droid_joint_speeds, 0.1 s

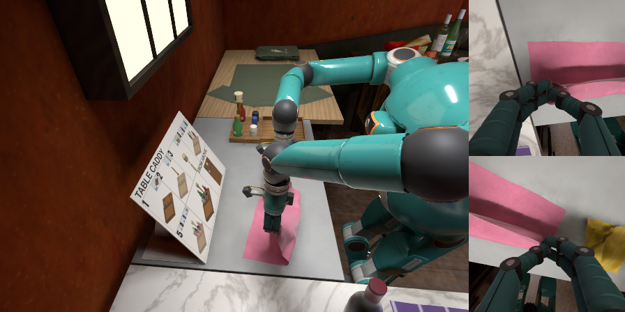R joints 94 28 -70 93 84 -92 155, 431 32 107, -1 0 -100, 31 -95 0, 0, tips 0 -3 146, 12 4 146, -12 4 148. L joints 120 70 -119 109 -74 59 -50, 455 248 111, 0 0 -100, -20 -98 0, 0, tips 0 10 144, 12 -3 146, -12 -2 146. Torso joints 461. Base. Camera 484 718 711, 11 -78 -61, -99 -11 -4

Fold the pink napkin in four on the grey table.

[-0.07, -0.18, -0.21, -0.60, -0.10, 0.29, -0.42, 1.00, 0.000, 0.000, 0.000, 0.000, 0.000, 0.000, 0.000, 0.000, 0.000, -0.27, -0.37, -0.11, -0.54, 0.11, -0.25, -0.27, 1.00, 0.000, 0.000, 0.000, 0.000, 0.000, 0.000, 0.000, 0.000, 0.000, 0.002, 0.000, 0.000, 0.00]
